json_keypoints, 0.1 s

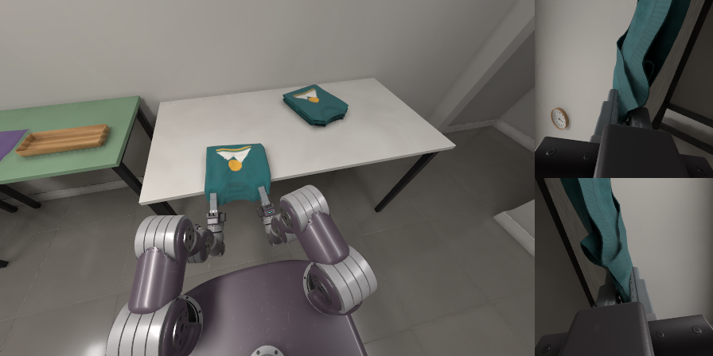R 501 -104 784, 88 10 47, -47 -6 88, 17. L 513 105 787, 87 -13 47, 47 -7 -88, 17. Base. Camera 16 -17 1504, 60 -14 -79, -23 -97 0
{"right": {"points": [395.9, -116.2, 726.9, 509.6, -103.1, 767.3, 492.2, -105.2, 800.0]}, "left": {"points": [408.6, 120.4, 730.5, 521.8, 103.9, 771.3, 504.5, 106.4, 803.6]}, "base": [0.0, 0.0, 0.000]}

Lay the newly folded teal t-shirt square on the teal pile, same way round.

{"right": {"points": [396.0, -115.7, 726.5, 508.5, -102.7, 769.5, 492.7, -104.5, 798.6]}, "left": {"points": [408.3, 120.6, 730.2, 520.7, 104.3, 772.6, 504.8, 106.5, 802.2]}}
